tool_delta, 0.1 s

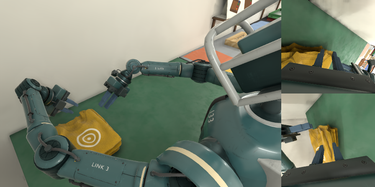R -164 542 617, -61 66 -43, 47 74 47, 28. L -298 543 602, 40 80 44, 54 -59 60, 26. Base. Camera 638, -1 62 79, 100 1 0

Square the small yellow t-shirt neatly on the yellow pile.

R507499506503500506500
